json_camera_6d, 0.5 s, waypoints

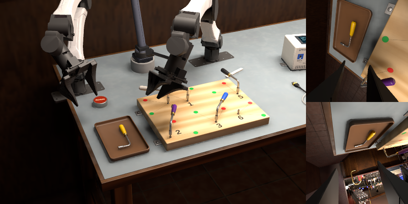R -221 -14 1402, 59 80 -13, 74 -46 50, 75. L 2 -27 1384, -40 91 14, 76 24 60, 44. Camera 877, -1 -83 -55
{"right": {"position": [-0.221, -0.014, 1.402], "rotation": [-0.337, 0.389, 0.858, 0.738, -0.457, 0.497], "gripper": 0.075}, "left": {"position": [0.002, -0.027, 1.384], "rotation": [-0.515, -0.347, 0.784, 0.761, 0.237, 0.604], "gripper": 0.044}}

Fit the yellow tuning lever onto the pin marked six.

{"right": {"position": [-0.221, -0.014, 1.402], "rotation": [-0.337, 0.389, 0.858, 0.737, -0.457, 0.497], "gripper": 0.075}, "left": {"position": [-0.079, 0.021, 1.407], "rotation": [-0.461, -0.361, 0.811, 0.769, 0.293, 0.568], "gripper": 0.044}}
